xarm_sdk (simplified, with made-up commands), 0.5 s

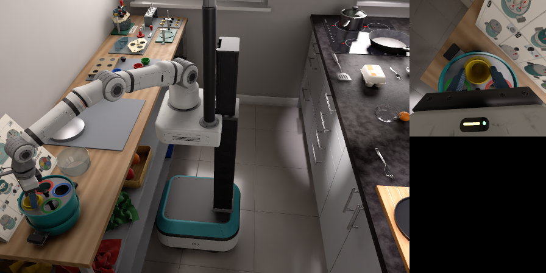R 517 644 143, 12 13 -98, 71 -70 -1, 57. Base. Camera -191 1341 1106, 9 -75 -66, -99 -11 -1
arm.set_servo_cartesian([516.6, 644.1, 143.2, -179.4, -10.1, 45.4])
arm.set_gripper_position(438)
base.move(0.0, 0.0, 0.0)

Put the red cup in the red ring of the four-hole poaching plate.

arm.set_servo_cartesian([513.3, 632.8, 164.6, -179.5, -10.0, 45.6])
arm.set_gripper_position(502)
base.move(0.1, 0.0, 0.0)
